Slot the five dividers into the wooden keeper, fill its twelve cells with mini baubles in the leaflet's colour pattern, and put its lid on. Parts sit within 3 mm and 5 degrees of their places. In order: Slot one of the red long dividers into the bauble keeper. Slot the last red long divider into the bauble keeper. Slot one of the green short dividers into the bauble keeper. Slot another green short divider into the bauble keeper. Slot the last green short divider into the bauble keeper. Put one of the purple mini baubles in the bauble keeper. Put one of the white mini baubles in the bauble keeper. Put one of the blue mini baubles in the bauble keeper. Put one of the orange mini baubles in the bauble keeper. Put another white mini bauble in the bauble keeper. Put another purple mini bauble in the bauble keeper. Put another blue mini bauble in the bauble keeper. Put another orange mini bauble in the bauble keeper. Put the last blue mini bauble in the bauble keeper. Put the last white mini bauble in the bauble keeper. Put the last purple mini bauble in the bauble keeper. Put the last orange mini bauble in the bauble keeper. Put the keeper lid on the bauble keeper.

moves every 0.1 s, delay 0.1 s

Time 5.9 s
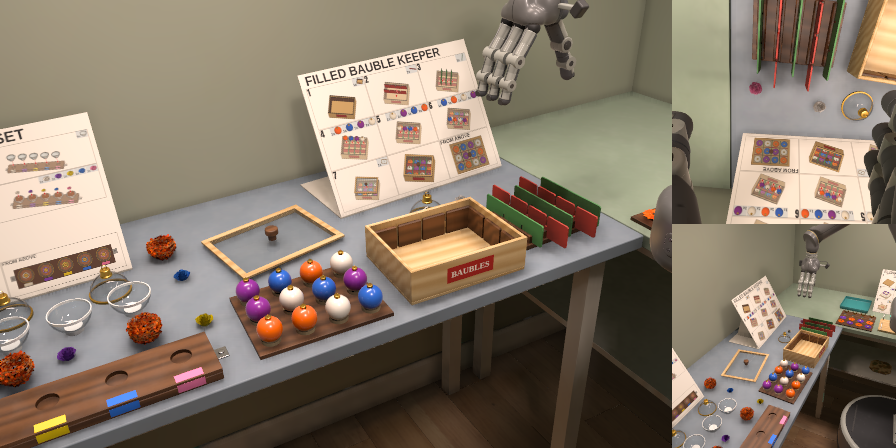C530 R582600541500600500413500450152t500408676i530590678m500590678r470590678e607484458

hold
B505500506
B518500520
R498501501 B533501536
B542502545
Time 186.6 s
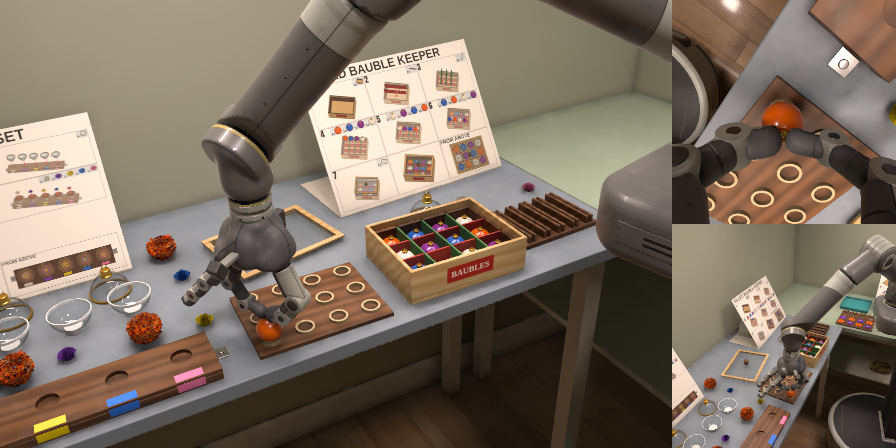C530 R463653443500600500414500551002t500486659i530625657m500511661r470624657e531518415

Rt500503498i500492506m500495498r500492506
R501499500t500504498i500493506m500496498r500492506
R501498500i500492506r500492506
R500497500i500492506
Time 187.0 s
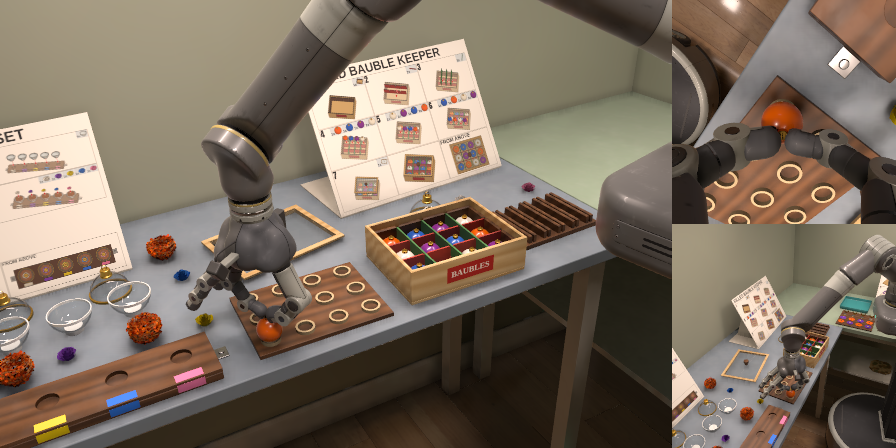C530 R463653443500600500414500551002t500485658i530617663m500511660r470616663e531518415

R500496500i500496503r500494504
R500495500t500503498i500497502r500494504
R500495500
hold
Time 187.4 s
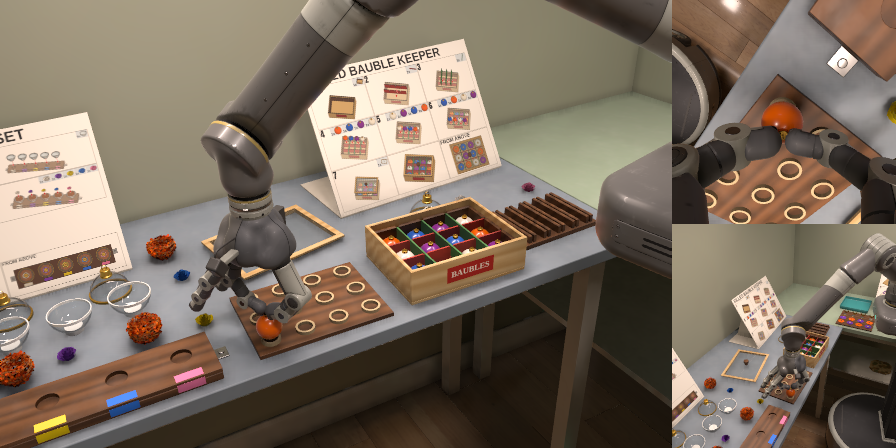C530 R463651443500600500414500551002t500486658i530611668m500511660r470608669e532517415

hold
hold
R501495500
R502489501i500499500r500499500
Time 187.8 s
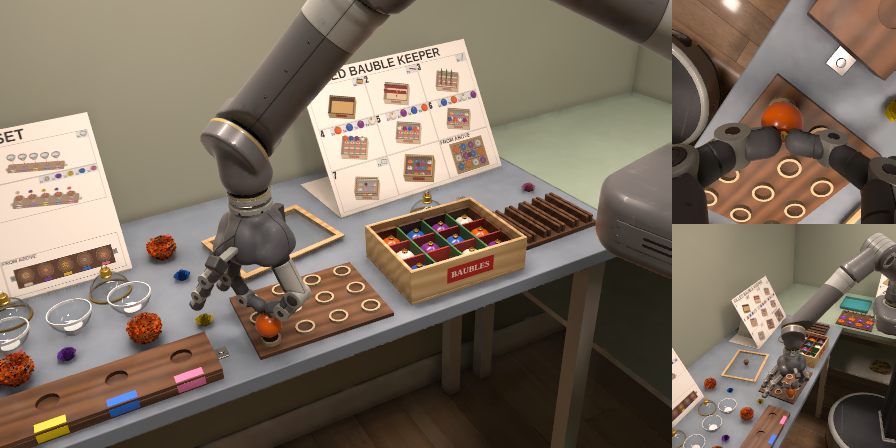C530 R463650443500600500414500551002t500486658i530609669m500511660r470606671e532516415

R507481504500497499500
R514475507500493499500i500498501
R525477512500488500500i500497502
R534482516500484500500e520472509
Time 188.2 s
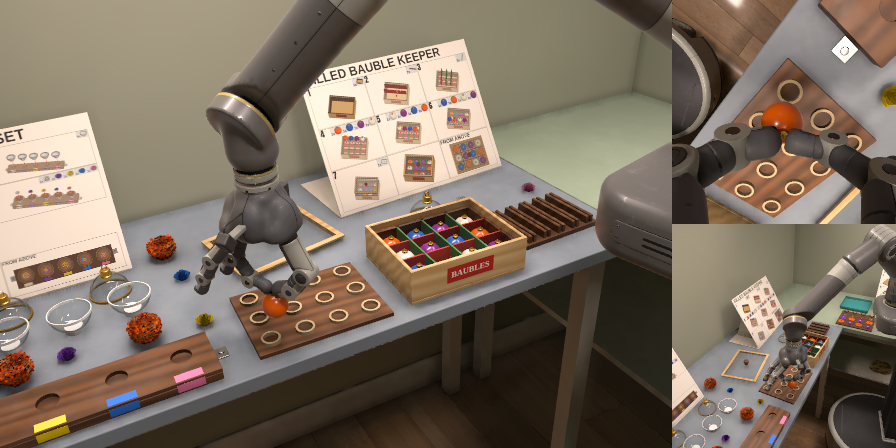C530 R467642445500600500410500544002t500486658i530608669m500511660r470605671e536511416

R538487518500482499500
R539490518500482499500
R539493519500482499500
R539494519500482499500
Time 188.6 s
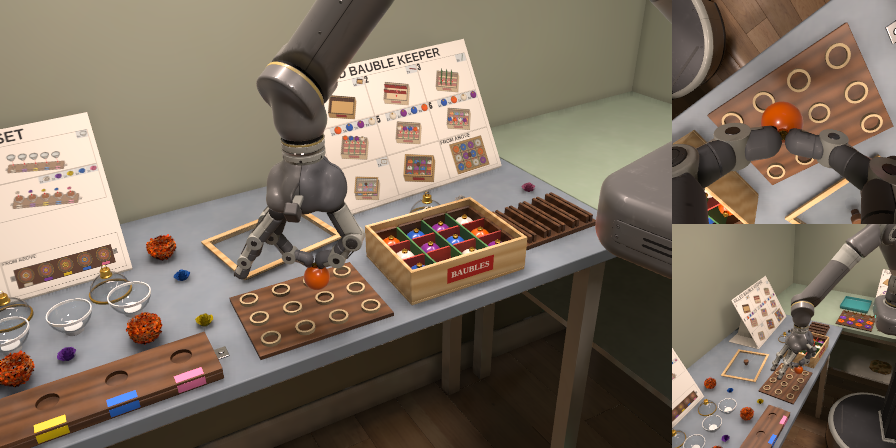C530 R484637454500600500402500518002t500486658i530605671m500511660r470605671e545498422

R539496518500482499500
R539498518500482499500
R539499519500482499500
R539499519500482499500
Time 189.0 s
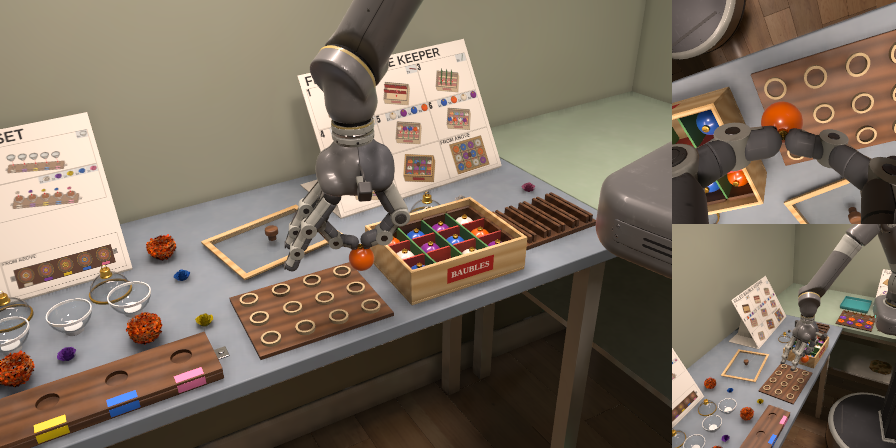C530 R501635462500600500401500489002t500486658i530605671m500511660r470605671e554490430

R539501518500482499500
R539502518500482500500
R538504518500482500500
R537505517500483499500e513495514
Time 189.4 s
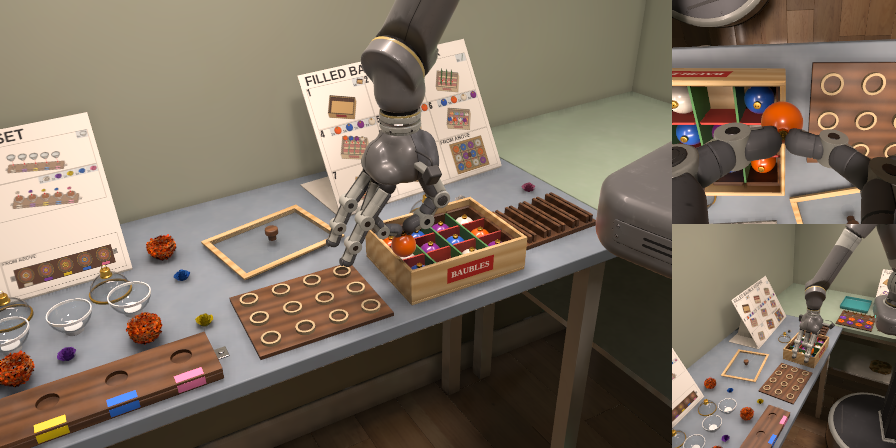C530 R518636470500600500408500462002t500486658i530605671m500511660r470605671e563485439

R533507515500485499500
R528509513500487499500
R522512511500490500500
R515513508500493500500
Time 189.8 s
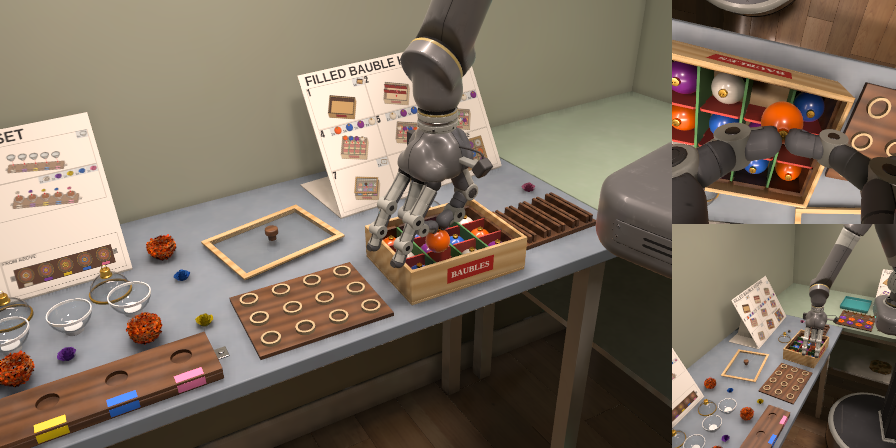C530 R532639477500600500419501442002t500486658i530605671m500511660r470605671e568483446

R507512503
R502509500
R500504500501500500500
hold
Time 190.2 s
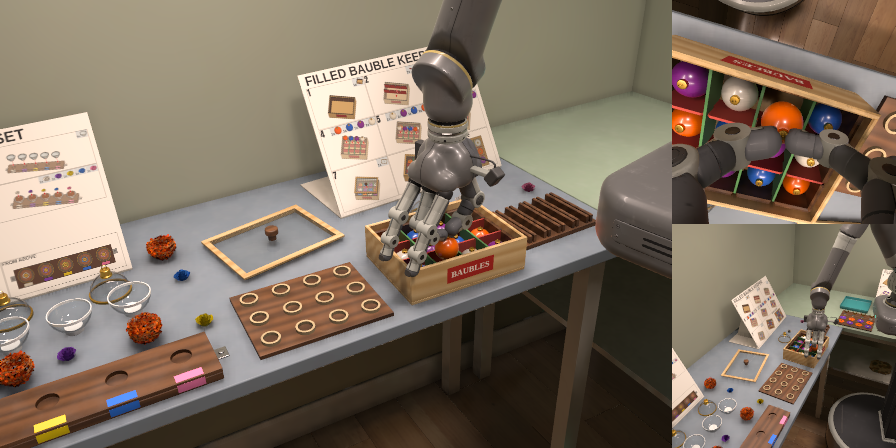C530 R535644478500600500421501438002t500486658i530605671m500511660r470605671e567486451

R500500500500500500500
R500500500
hold
R501502500
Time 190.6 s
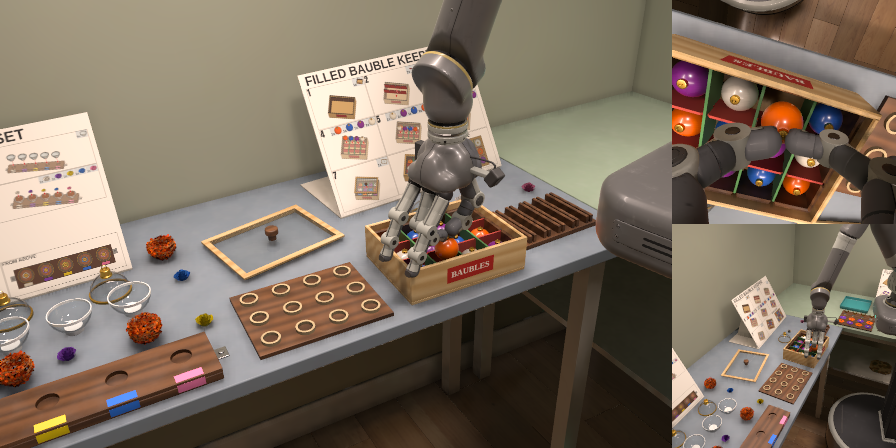C530 R535644479500600501421501438002t500486658i530605671m500511660r470605671e567486451

R501506500499500501500
R500511500499500502500
R500514500499500502500
R500514500
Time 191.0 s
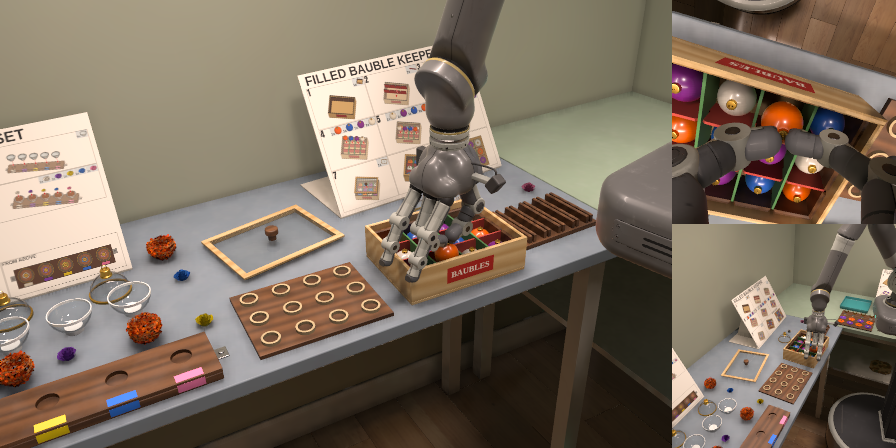C530 R535649478499600499421498438002t500486658i530605671m500511660r470605671e565488455

R500512500
R500508500
R500504500
R500501500
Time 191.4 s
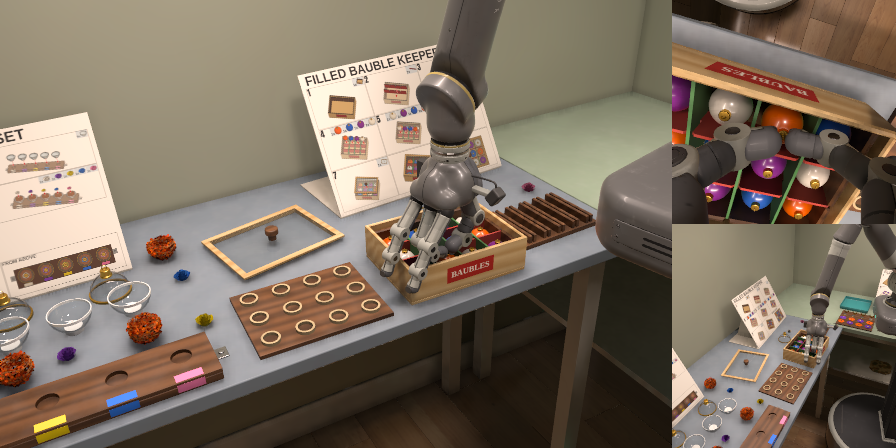C530 R535652478498600499421498438002t500486658i530605671m500511660r470605671e563491457

hold
R500500500
hold
Rt500502499m500496498
Rt500501500m500499500
Rt500499500m500501500
Rt500498500m500503500
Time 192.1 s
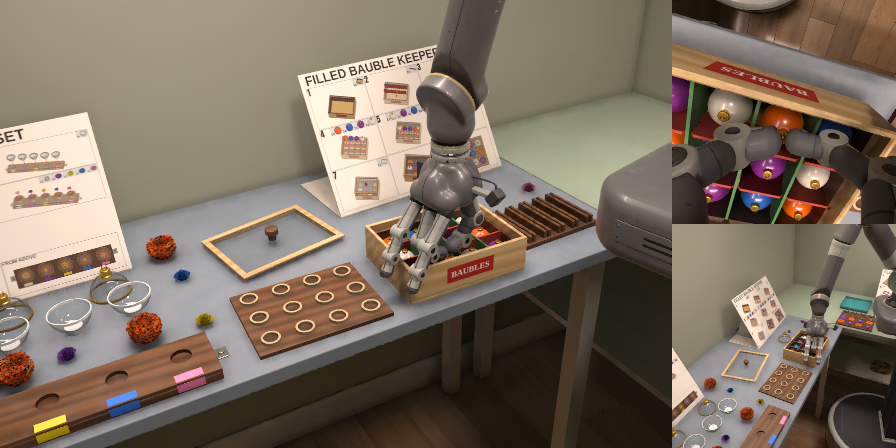C530 R535653478498600499421498438002t500486658i530605671m500511660r470605671e563491458

Rt500496500m500504500
Rt500496500i500508495m500505500r500508495
Ri500513491r500512492
Ri500514490r500513492
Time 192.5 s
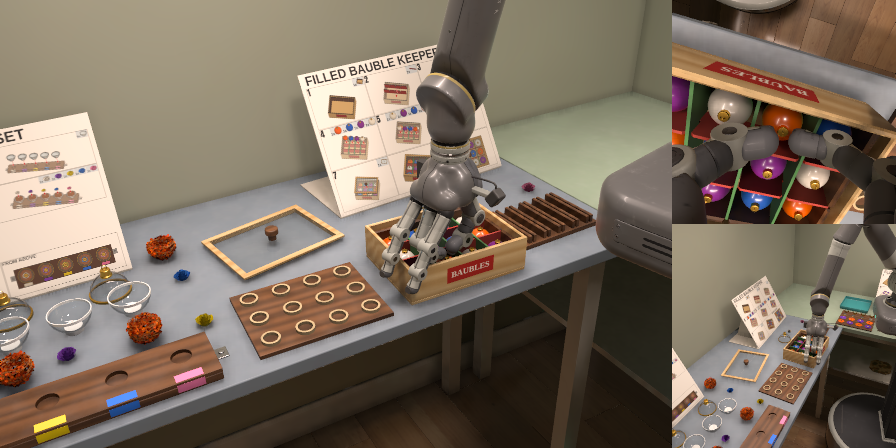C530 R535653478498600499421498438008t500483659i530607671m500515660r470606670e563491458

Ri500512491r500510493
Ri500508494r500508494
Ri500505496r500504496
Rr500505496
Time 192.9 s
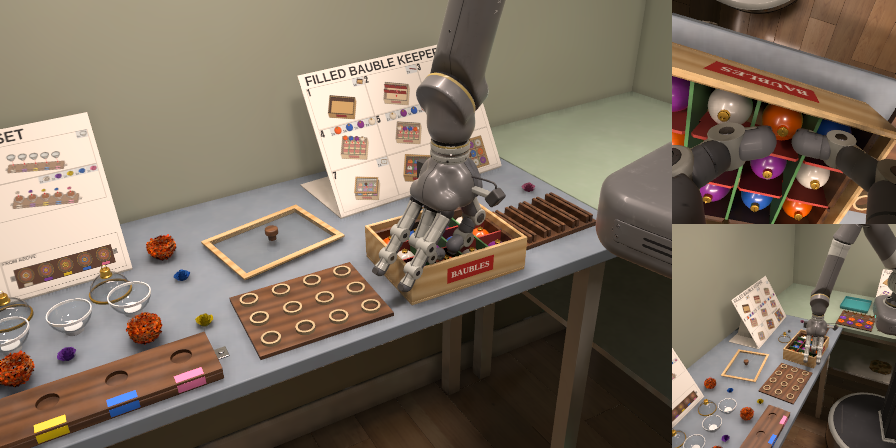C530 R535653478498600499421498438012t500481658i530623658m500517660r470621660e563491458

Rr500504496
Ri500501499
Rr500502498
R500499500
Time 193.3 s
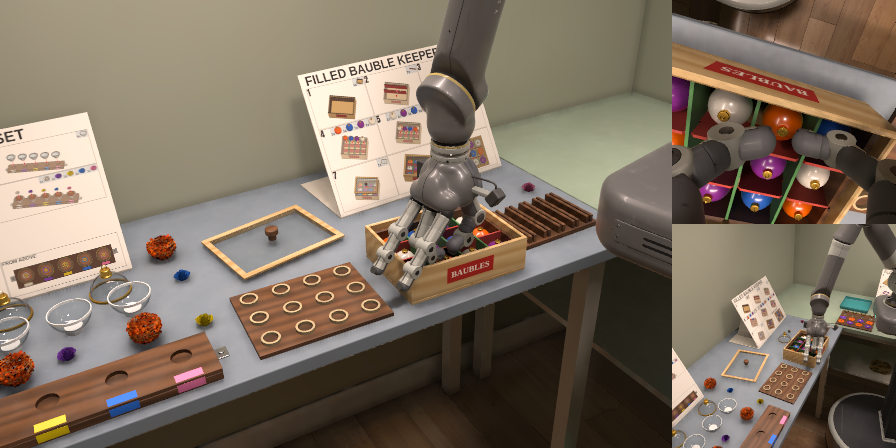C530 R535653478498600499421498438012t500481658i530624657m500517660r470624657e563491458

R500495500
R500489500
R496479502499500500500
R491473505499501500500
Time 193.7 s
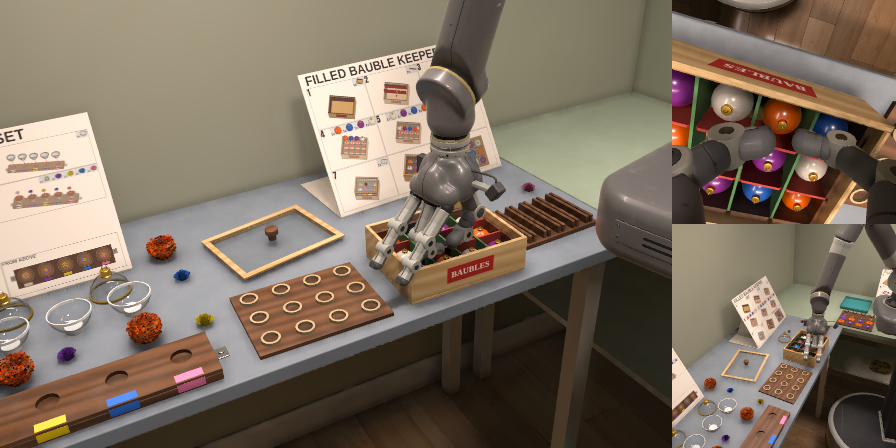C530 R535649478498600499422498438012t500481658i530625657m500517660r470625657e565489456

R485475509499502501500
R482481510499502501500
R484489509
R488496507499501500500
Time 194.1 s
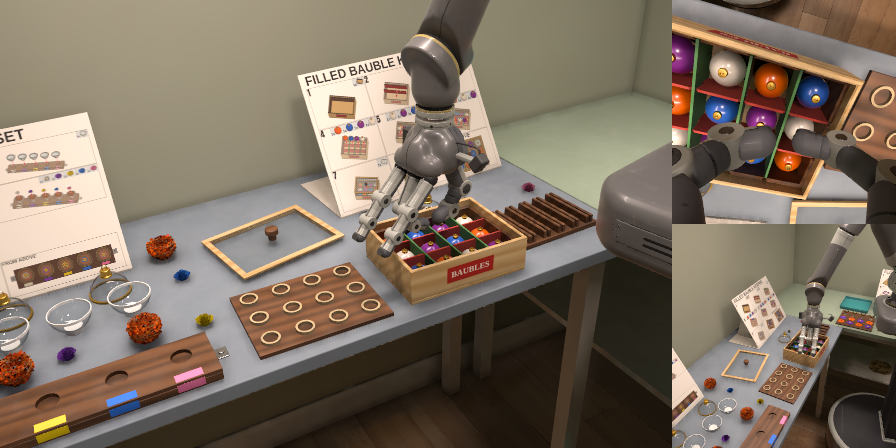C530 R528639482497600498420496440012t500481658i530625657m500517660r470625657e570485453

R494502503
R498505501
R500504500
hold
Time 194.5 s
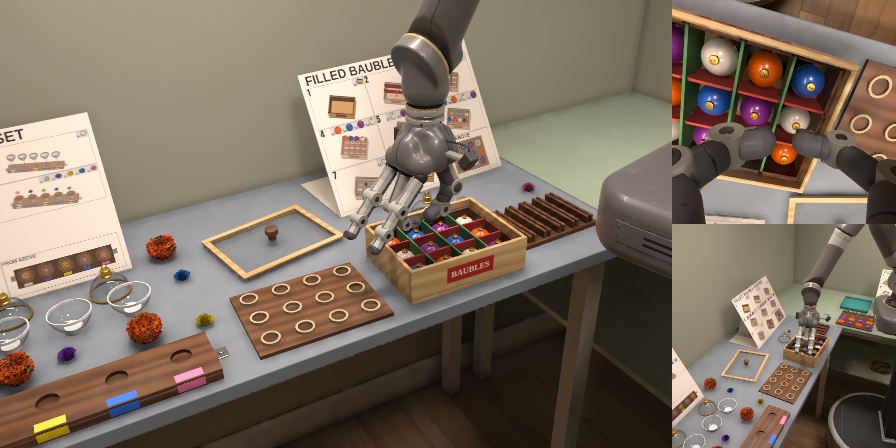C530 R525640483497600497420496440012t500481658i530625657m500517660r470625657e568486454

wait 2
Rt500497503m500503503
Rt500482514m500518513
Rt500459521m500545520
Rt500440517m500561516
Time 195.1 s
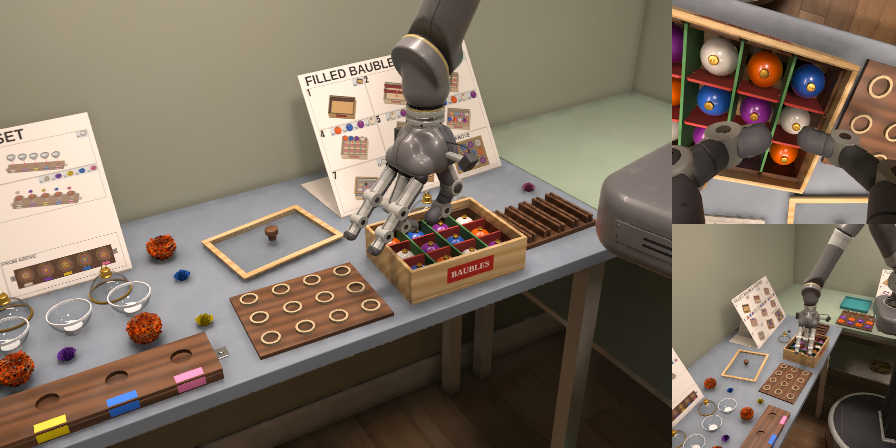C530 R525640483497600497420496440044t500467671i530625657m500534674r470625657e568486454

Rt500445507m500555505
Rt500460497m500534497
Rt500479495
hold
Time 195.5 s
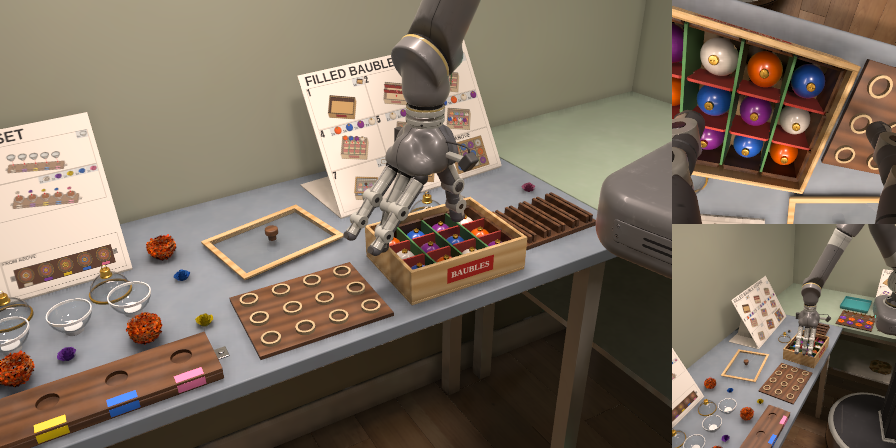C530 R525640483497600497420496440152t500411677i530625657m500589679r470625657e568486454

Rt500495498
R498499501t500506499m500492500
R495498503t500510500m500488500
R488497507t500511500m500489500e494503497
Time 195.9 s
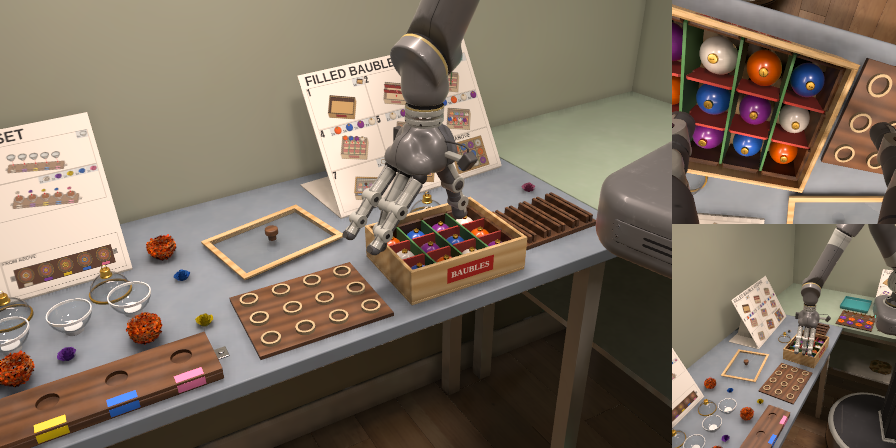C530 R525640484497600497420496440150t500412677i530625657m500585679r470625657e568486454

R478497512t500510499m500490499
R468498517t500508499m500489499
R461500521t500507499m500489499
R456502524t500506500m500488500
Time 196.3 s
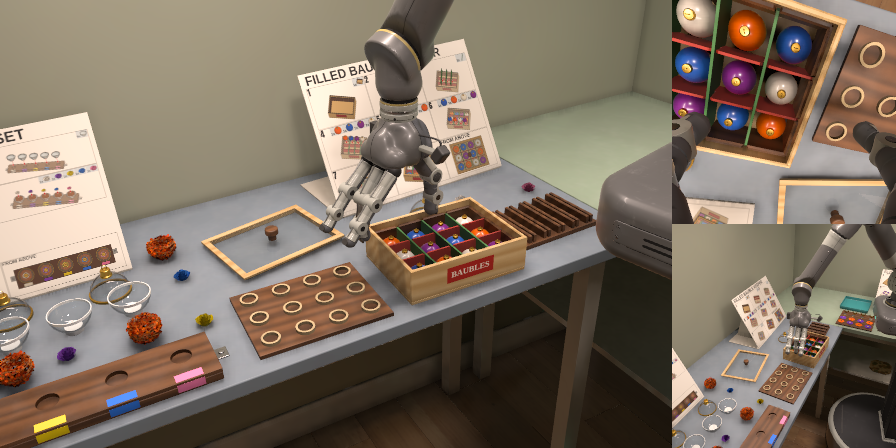C530 R514639489497600497420496440123t500424676i530625657m500570678r470625657e563490455

R455503525t500507500m500487500
R455503524t500507500m500487501
R454503524t500508500m500487500
R454504525t500509500m500488500
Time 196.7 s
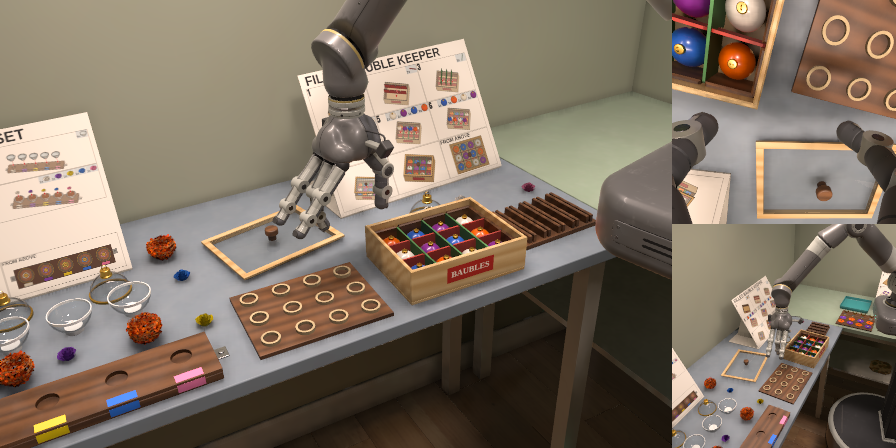C530 R493640500498600497420496441102t500431676i530625657m500556678r470625657e553500460

R454506525t500509500m500488500e476534509
R456507524t500510500m500488500
R457507523t500510500m500488500
R460508522t500510500m500488500
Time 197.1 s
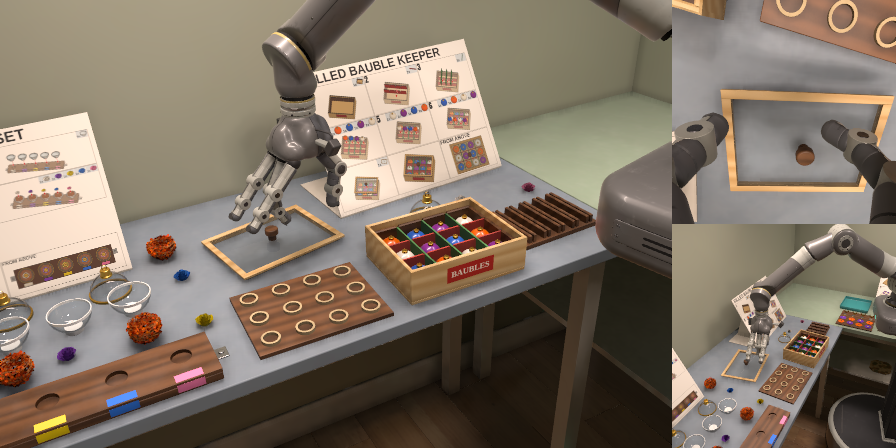C530 R473643510498600497420496440078t500440676i530625657m500542678r470625657e543516464

R465509519t500510500m500495500
R473510515t500511500m500495500
R481511511t500511500
R488510507t500512500
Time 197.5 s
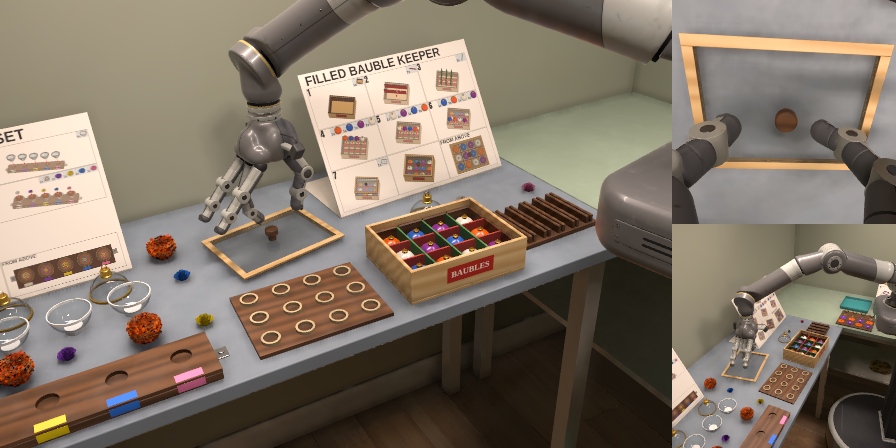C530 R459647518498600497420496440058t500452676i530625657m500533678r470625657e536535469

R495508503t500512500
R499505501t500503499i500499501m500494499r500499501
R500502500t500510497i500496503m500482495r500494505
Rt500502499i500499500m500498499r500499500
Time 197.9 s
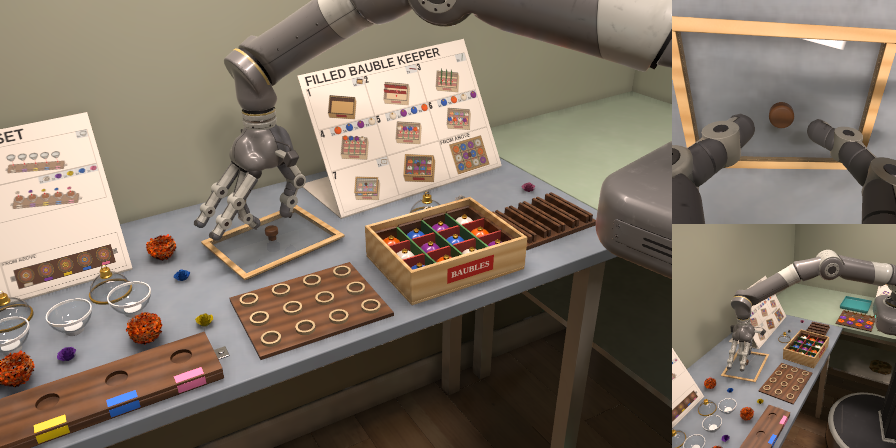C530 R457650519497600497420496440044t500462676i530624657m500529678r470625657e534541470

Rt500510498i500498502m500492497r500497503
Rt500501501i500503497m500511503r500503497
R500501500
R500503500
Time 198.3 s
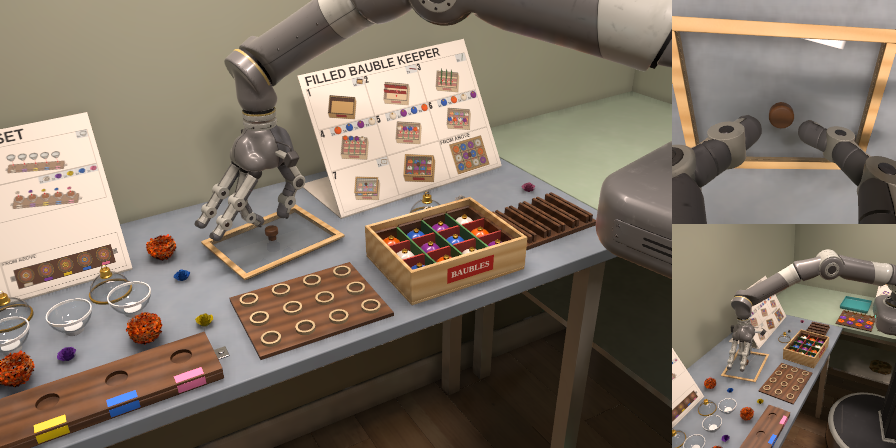C530 R457650519497600497420496440034t500468675i530623658m500525677r470623659e534541470

R500507500
R500511500501500501500i500503497r500503497
R501513500i500503497r500503497
R501511500i500503497r500503497
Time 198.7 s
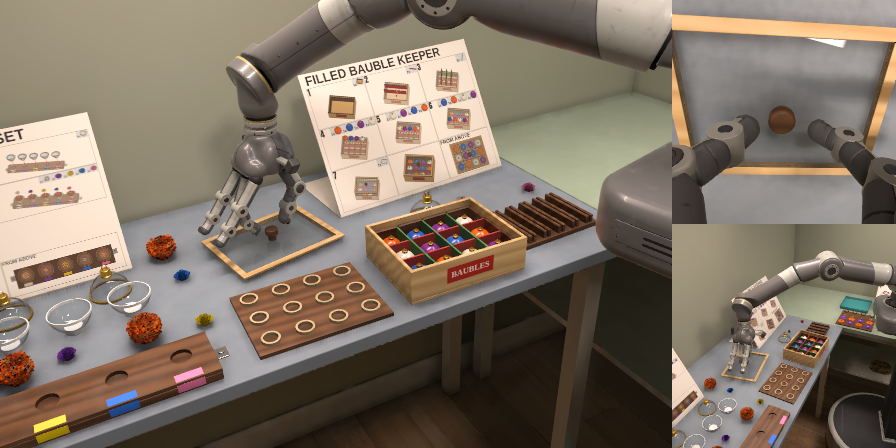C530 R457654519496600498420496440042t500466675i530619662m500531678r470619662e534543470

R500508500i500503497r500506494
R500505500i500503497
R500502500i500503497
R500501500i500504496
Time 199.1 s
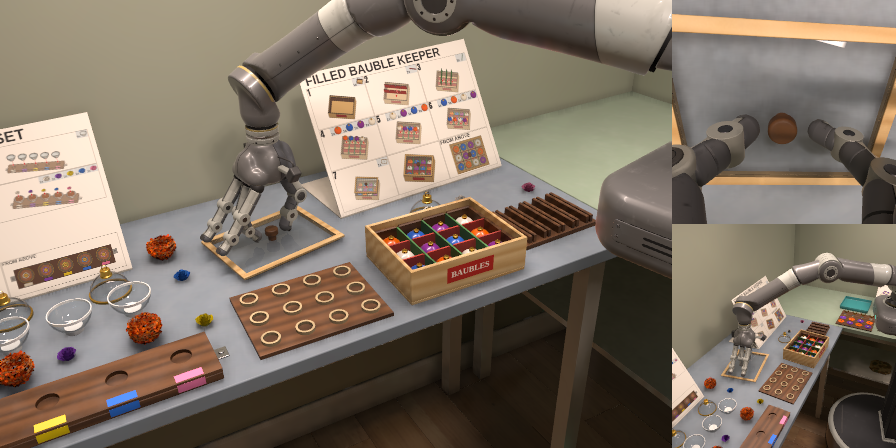C530 R457657519496600498420496440042t500466676i530616664m500531678r470618662e534545471

hold
Ri500506495
hold
Rt500504500i500509492m500495500
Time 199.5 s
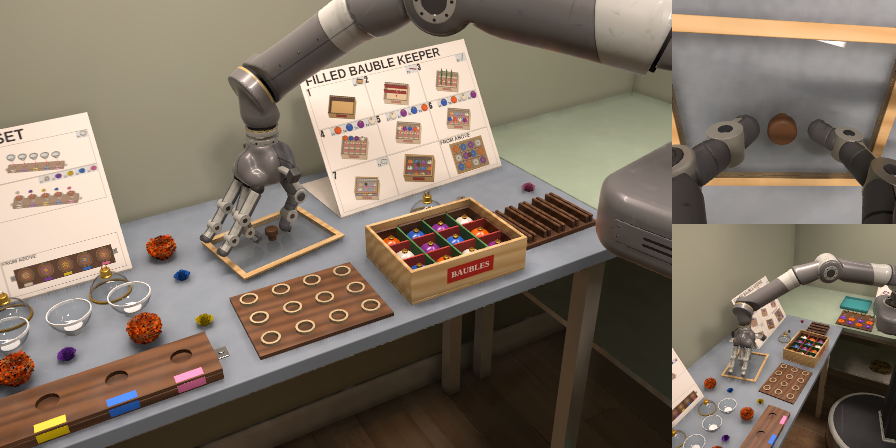C530 R457657519496600498420496440042t500466676i530616664m500531678r470619662e533545471

hold
R501500500m500494500
Rt500504501m500494500
Rt500504501m500495500
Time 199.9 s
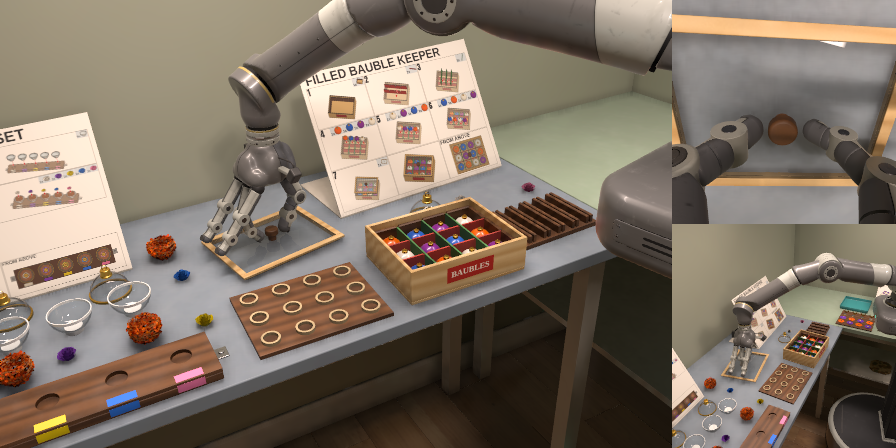C530 R457658519496600498420496440033t500470675i530620661m500526678r470619662e533545471

Rt500504500m500495500
Rt500506500m500494500
Rt500506500m500495500
Rm500499500
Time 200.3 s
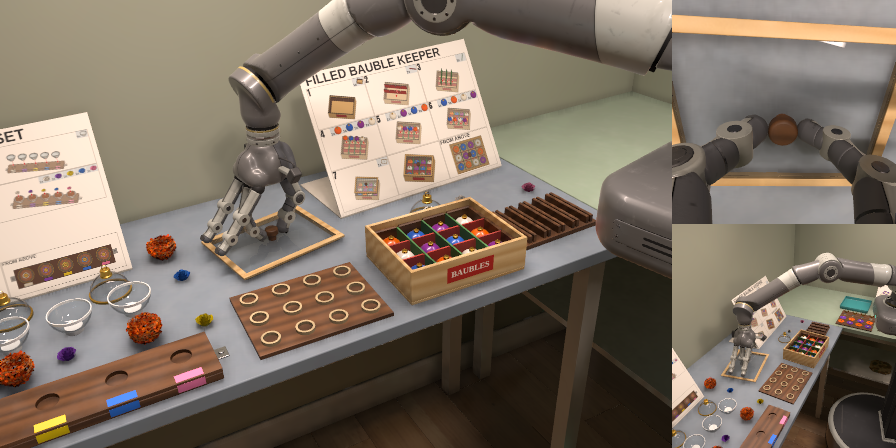C530 R457657519496600498420496440022t500475676i530620661m500521679r470619662e534545471

Rt500502499m500496498
Rt500505498i500502498m500490496r500503497
R500500500t500508496i500498502m500484494r500499501
R500497500t500509496i500494505m500484494r500495504
R500493501t500510496i500493505m500484494r500494504
R500484500i500493505r500494505
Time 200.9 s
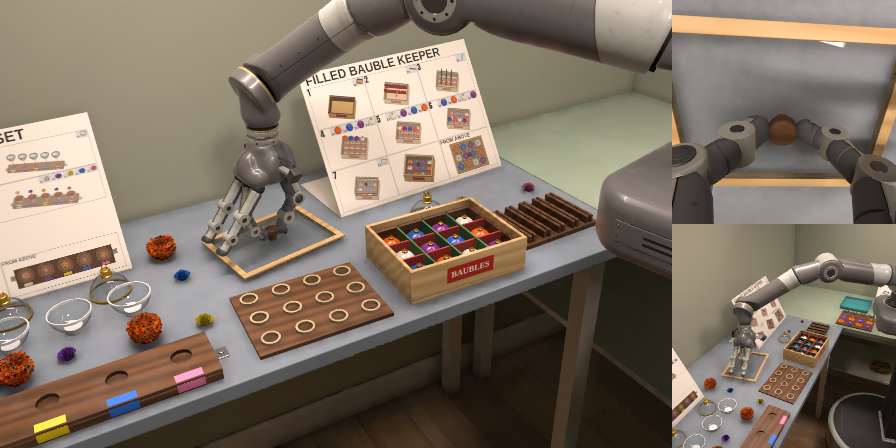C530 R457657519496600498420496440020t500476676i530617663m500519678r470616664e534544471

R501475499t500509497i500494504r500494504
R507468492500501500500i500493504r500492505
R516465483500503500500i500493504
R525467477500504500500i500493504r500494503
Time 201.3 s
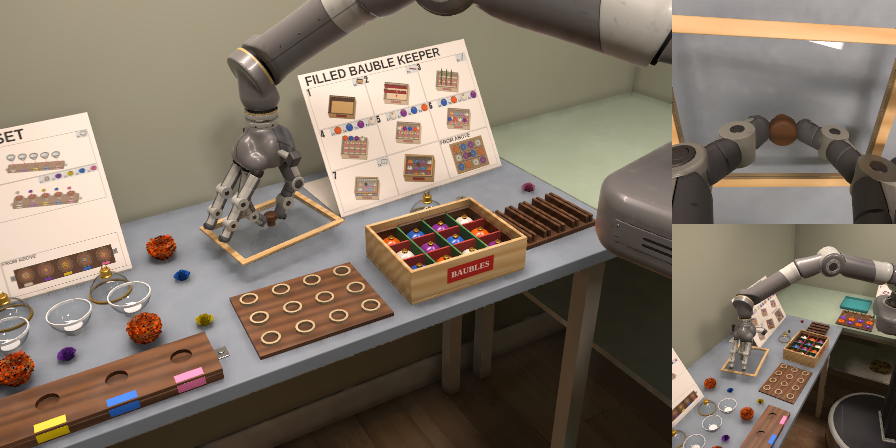C530 R458648518496600498419496441020t500476676i530609669m500519678r470608670e535536469

R535474476500504499500i500493504r500495502e517449481
R542482479499504499500i500494503r500495502e520454482
R546487482499504499500i500495502r500494503
R548490485500504499500i500497501r500494503
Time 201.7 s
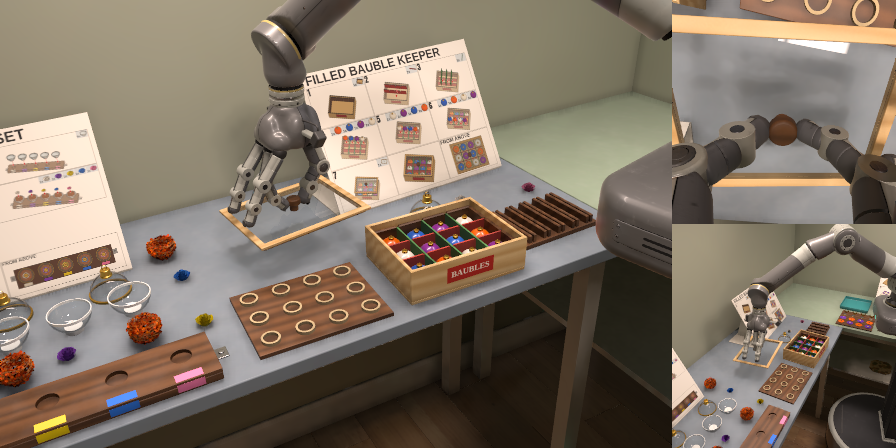C530 R475636507495600498416495447020t500476676i530600674m500519678r470600674e546508460

R549493486499504499500i500496501
R550495488499503499500
R550496489499503499500
R550497490500504499500
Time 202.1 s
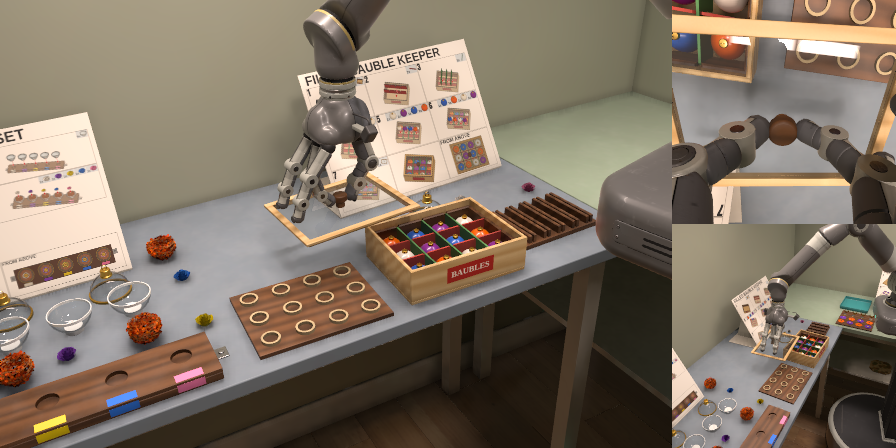C530 R497633501495600498413495451020t500476676i530595676m500519678r470595676e558494457

R550499490500504499500
R549500490500503499500
R547501490499503499500
R542502490499503500500
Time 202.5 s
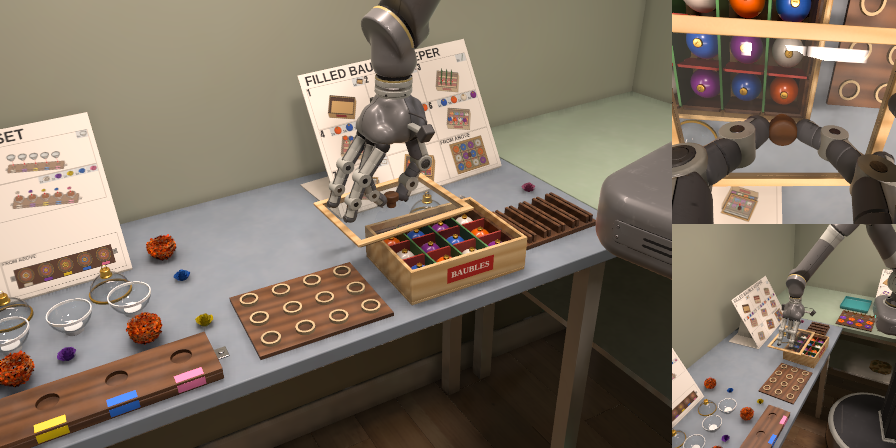C530 R517632498495600499411495455020t500476676i530595676m500519678r470595676e566488455

R536504491500503500500
R528506492500503499500
R520508494
R512509497
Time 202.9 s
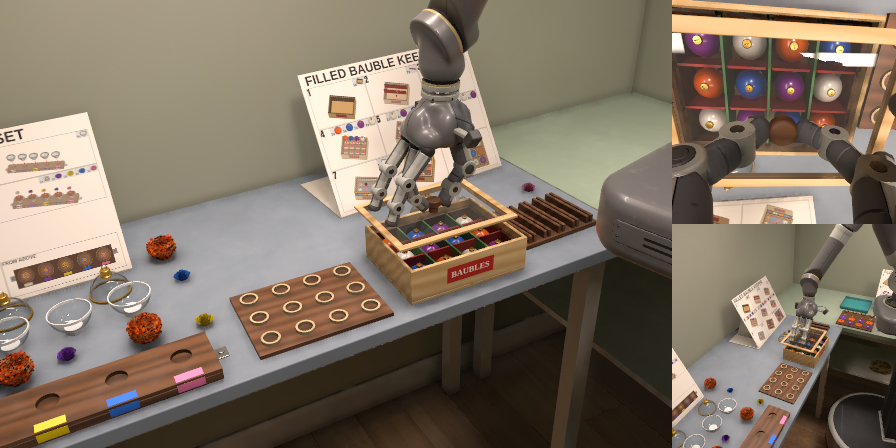C530 R534635493495600499408495460020t500476676i530595676m500519678r470595676e574483455

R506508498
R501505500
hold
hold
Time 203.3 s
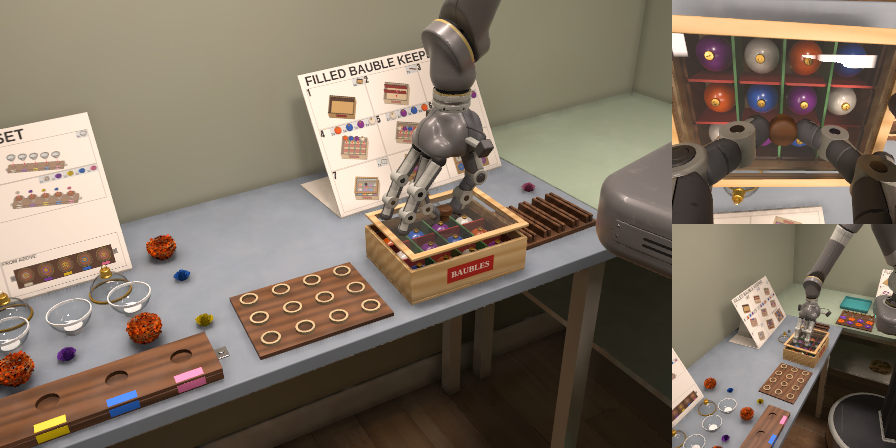C530 R536638493496600499408495460020t500476676i530595676m500519678r470595676e574484456

hold
R500501499
R500503499
R500505499
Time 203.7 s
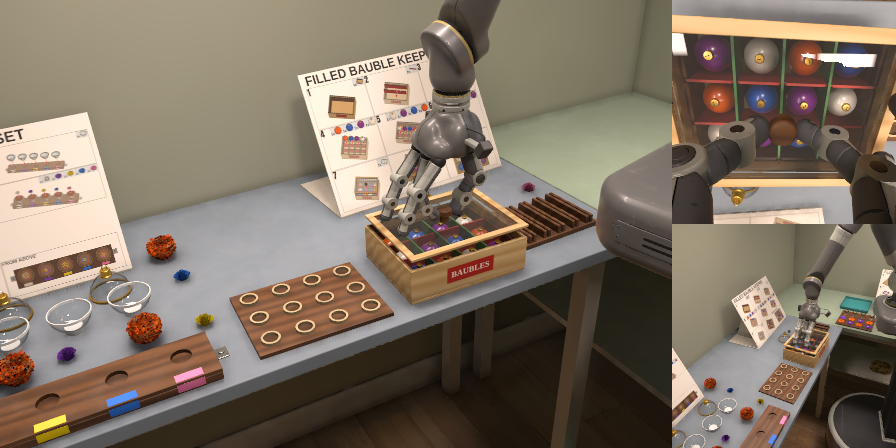C530 R536638493496600499408495460020t500476676i530595676m500519678r470595676e573484457

R500507500500500501500
R500507500e495504504
R500506500e495504502
R500504500e497503502
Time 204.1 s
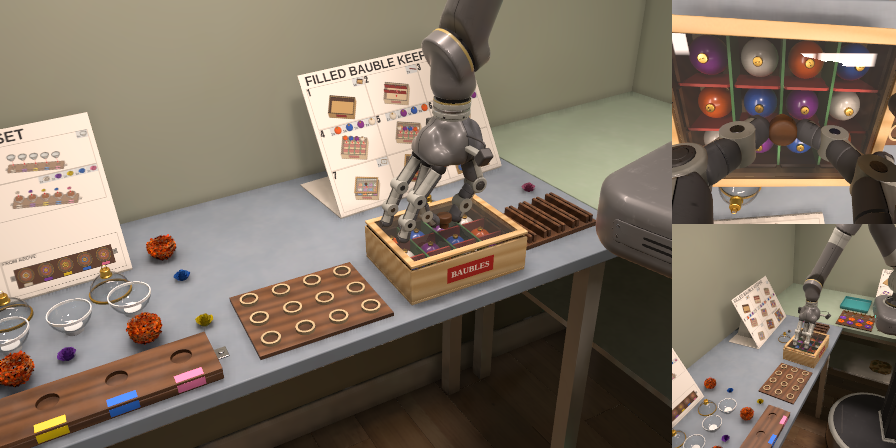C530 R536641493495600499408495460020t500476676i530595676m500519678r470595676e572486458

R500502500
hold
hold
R500500500t500505499m500492498
Rt500501500m500499500
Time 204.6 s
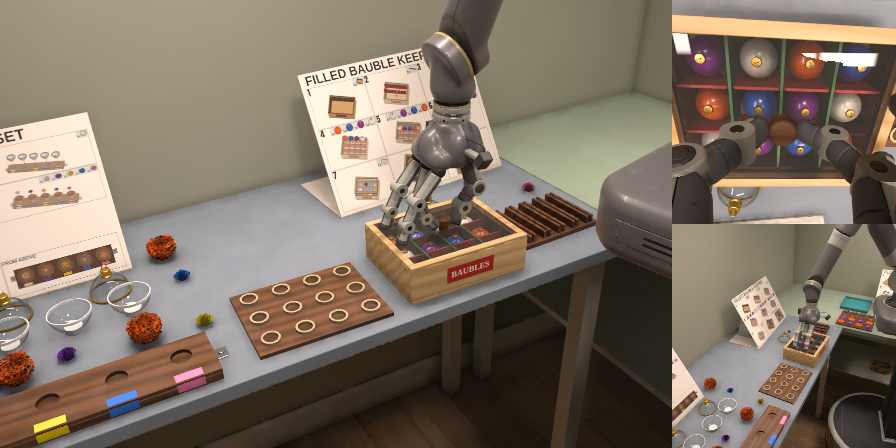C530 R536642493495600499408495460021t500476676i530595676m500520678r470595676e571486459

Rt500498500m500501500
Rt500497500m500503500
Rt500496500m500504500
Rt500494500i500509496m500508500r500508496
Rt500496500i500516492m500506500r500517491
Ri500521488r500517490
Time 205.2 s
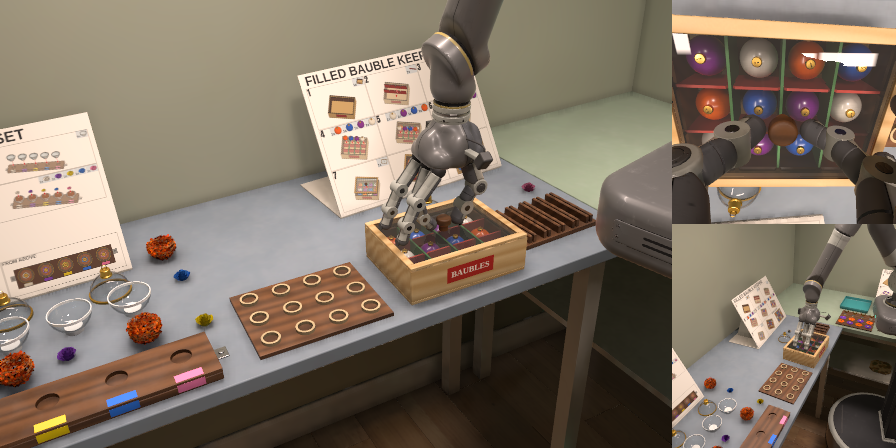C530 R536642493495600499408495460032t500471676i530599674m500526678r470598675e571486459

Ri500519488r500516489
Ri500514489r500513490
R500498500i500509493r500512491
R500494500
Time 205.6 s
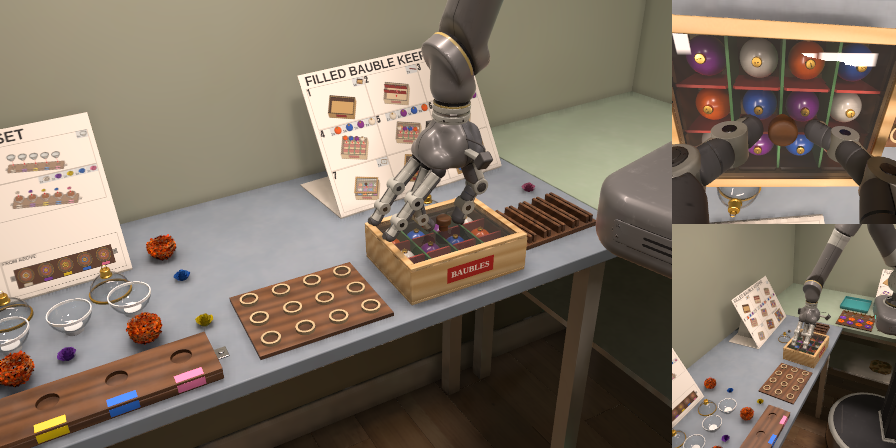C530 R536642493495600499408495460035t500470676i530622660m500528678r470620661e571486459

R500485499i500503498r500504497
R501476499r500501499
R503466498
R507459494
